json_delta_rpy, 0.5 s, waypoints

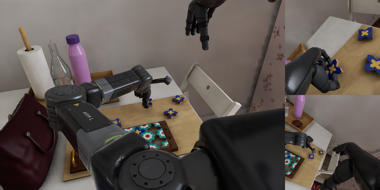R 437 22 409, 0 0 -100, 100 0 0, 96, tips 15 -12 123, 21 106 124, 4 106 125, -13 107 122, -28 104 102. L 643 145 50, 0 1 -100, -98 18 0, 17, tips 17 -24 107, 17 -68 108, 6 -44 67, -9 -40 59, -21 -40 54. Base. Camera -105 248 621, 82 -9 -57, -15 -99 -6

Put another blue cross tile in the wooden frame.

{"right": {"position": {"x": -0.4, "y": 0.6, "z": 0.1}, "rotation": {"roll": -0.1, "pitch": -0.1, "yaw": 0.0}}, "left": {"position": {"x": -119.2, "y": 0.5, "z": 3.7}, "rotation": {"roll": -0.3, "pitch": 0.2, "yaw": -21.7}, "grip": 0.02, "thumb": {"thumb_x": -0.2, "thumb_y": -3.7, "thumb_z": -1.9}, "index": {"index_x": 0.9, "index_y": 4.9, "index_z": -1.7}, "middle": {"middle_x": 0.0, "middle_y": -1.0, "middle_z": -3.0}, "ring": {"ring_x": -0.6, "ring_y": -1.6, "ring_z": -2.2}, "little": {"little_x": -0.1, "little_y": -1.6, "little_z": -1.7}}}
